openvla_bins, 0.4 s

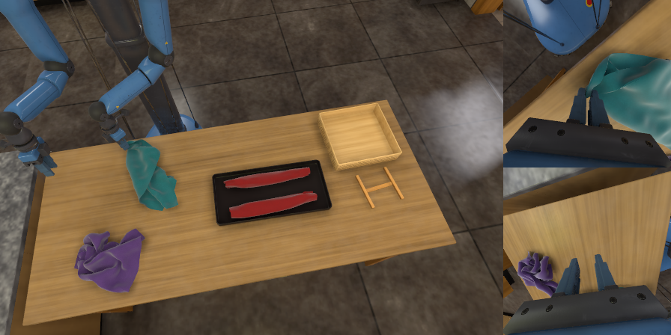R -749 6 1072, 6 64 76, -18 -74 64, 30. L -563 -97 1273, 3 50 86, 77 54 -34, 11. Base. Camera 1121, -2 -44 -90

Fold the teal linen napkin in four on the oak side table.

128 128 128 128 128 128 81 128 128 128 128 128 128 81 128 128 128
